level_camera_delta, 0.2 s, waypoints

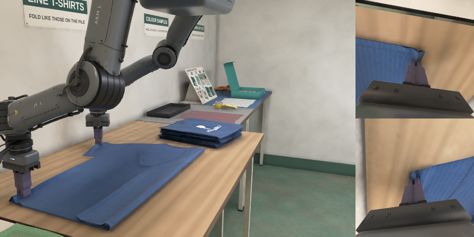R -343 399 1353, -1 100 0, 100 1 10, 4. L -439 404 859, -1 100 0, -91 -1 42, 4. Base. Camera 423, 0 21 98, 100 0 0

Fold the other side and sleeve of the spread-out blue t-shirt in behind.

R515480494500505502498 L502489498499499499497 B500500500
